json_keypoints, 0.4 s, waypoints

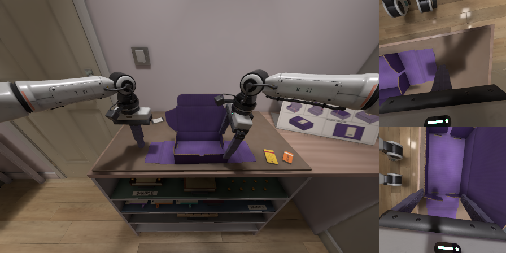R 545 -129 74, 11 15 -98, 99 -3 10, 121. L 547 222 56, 0 0 -100, -1 100 0, 0. Base. Camera 155 3 436, 81 2 -58, 3 -100 0
{"right": {"points": [532.4, -147.0, 192.4, 474.9, -127.6, 67.2, 615.1, -131.4, 81.6]}, "left": {"points": [546.0, 222.5, 175.9, 546.4, 232.4, 55.9, 546.7, 212.4, 55.9]}, "base": [0.0, 0.0, 0.000]}

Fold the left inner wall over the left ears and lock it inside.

{"right": {"points": [536.9, -147.4, 181.4, 473.1, -129.2, 59.1, 613.7, -132.6, 66.4]}, "left": {"points": [547.7, 221.9, 169.9, 547.7, 231.9, 49.9, 548.1, 211.9, 49.9]}, "base": [-0.6, -0.1, 0.000]}
